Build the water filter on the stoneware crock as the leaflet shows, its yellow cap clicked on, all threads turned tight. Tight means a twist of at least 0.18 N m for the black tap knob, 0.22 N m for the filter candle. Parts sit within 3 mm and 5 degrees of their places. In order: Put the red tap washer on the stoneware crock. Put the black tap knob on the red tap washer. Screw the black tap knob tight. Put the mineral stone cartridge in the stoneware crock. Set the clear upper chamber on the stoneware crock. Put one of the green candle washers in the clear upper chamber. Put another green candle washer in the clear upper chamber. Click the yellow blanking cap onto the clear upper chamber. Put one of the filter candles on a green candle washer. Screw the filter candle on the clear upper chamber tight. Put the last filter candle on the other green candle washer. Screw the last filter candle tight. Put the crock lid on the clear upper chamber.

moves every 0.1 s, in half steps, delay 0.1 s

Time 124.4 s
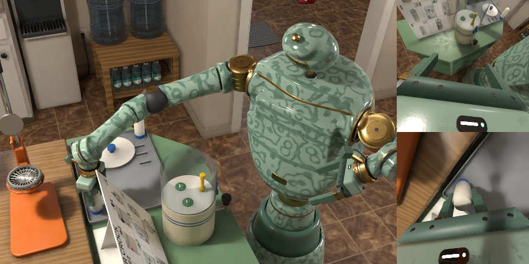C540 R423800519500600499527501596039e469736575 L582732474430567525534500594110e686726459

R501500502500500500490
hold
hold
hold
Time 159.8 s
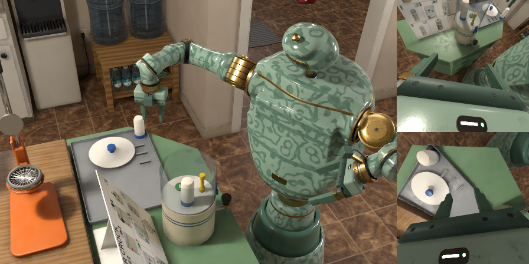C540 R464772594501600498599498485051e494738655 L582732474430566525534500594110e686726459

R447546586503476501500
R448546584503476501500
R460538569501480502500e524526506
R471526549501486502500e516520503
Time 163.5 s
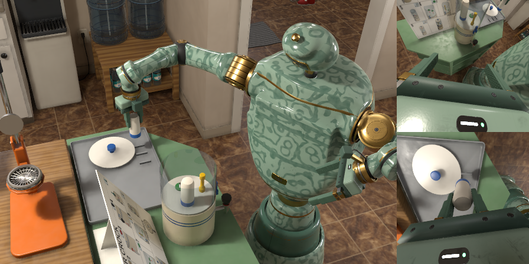C540 R448777592500600501576499565039e489735651 L582732474430567525534500594110e686726459

R496438405497432499500
R502438408497432499500
R509436409498430501500
R520434411498428501500
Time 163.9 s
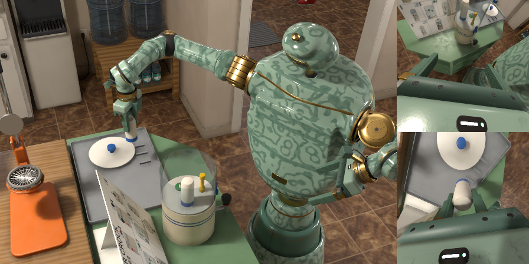C540 R448764572501600501532499595039e477719638 L582732474430567525534500594110e686726459

R530436416498430501500
R541436421498430501500
R549436426497428499500
R558438433497430499500
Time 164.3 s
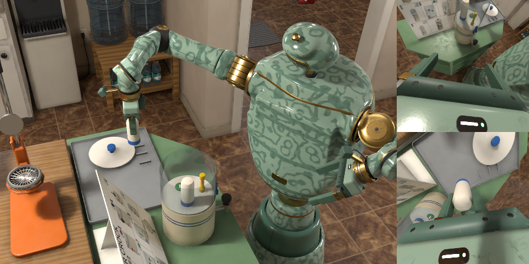C540 R453752555500600501484499599039e471706623 L582732474430567525534500594110e686726459

R563440436497432499500
R568440436498434501500e502454444
R569442438498434501500e507450440
R569442438500432500500
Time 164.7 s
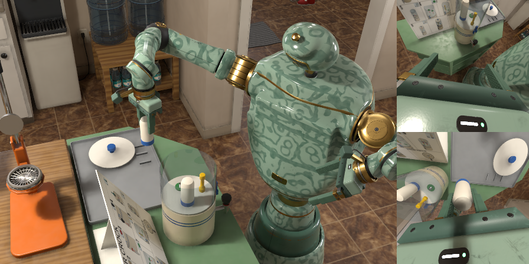C540 R469737538500600500431500572039e471696610 L582732474430567525534500594110e686726459

R570444437499432498500
R572460437497430499500
R570484437498430501500
R555532452498446501500
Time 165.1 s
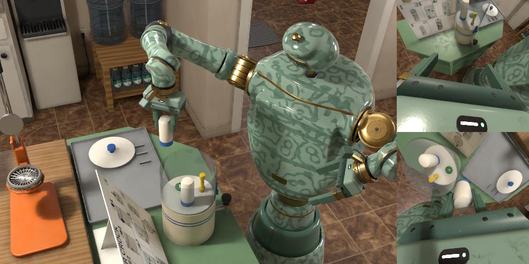C540 R484727524500600500404500526039e473688594 L582732474430567525534500594110e686726459

R535572468497466499500
R514576486499484498500
R502558499
R501532502
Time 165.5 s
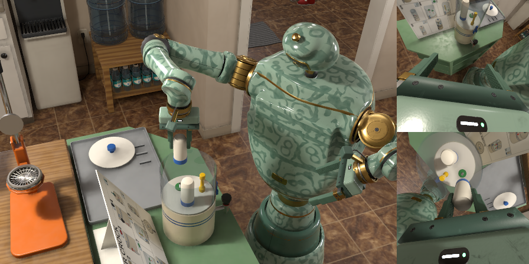C540 R493738516500600500400500497039e471695585 L582732474430567525534500594110e686726459

hold
hold
hold
hold
hold
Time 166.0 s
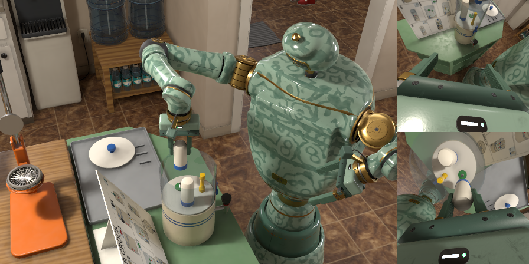C540 R493742516501600500400501497039e470698585 L582732474430567525534500594110e686726459

R499520492
R499544481
R501552485501500502500e496522484
R500548496
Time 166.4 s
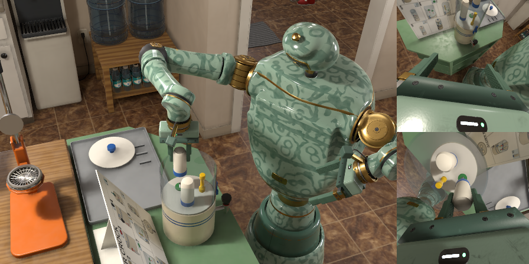C540 R493749514501600500400501497039e469701583 L582732474430567525534500594110e686726459

R501540502498500501500
R501530502
R500516500
hold
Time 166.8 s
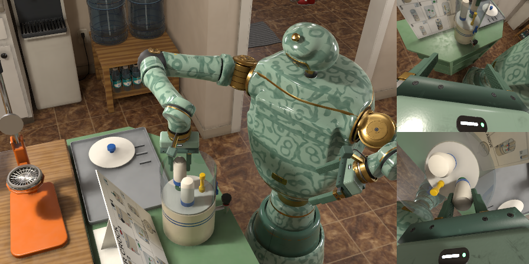C540 R493757514500600500400500497039e468705582 L582732474430567525534500594110e686726459

hold
hold
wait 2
R501500502
R503506501
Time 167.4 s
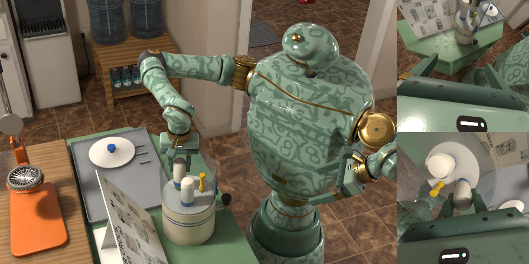C540 R493757514500600500400500497039e468706582 L582732474430567525534500594110e686726459

R502510499
R500510500
R499510503
R499508503
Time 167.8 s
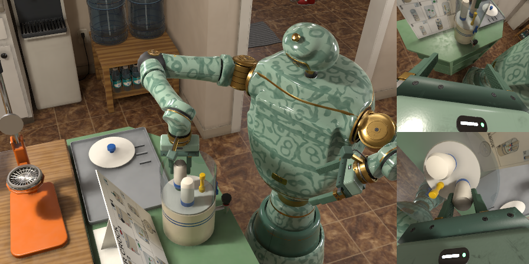C540 R493759513500600500400500497039e468707582 L582732474430567525534500594110e686726459

R501508502
R498508501
R498498501
hold
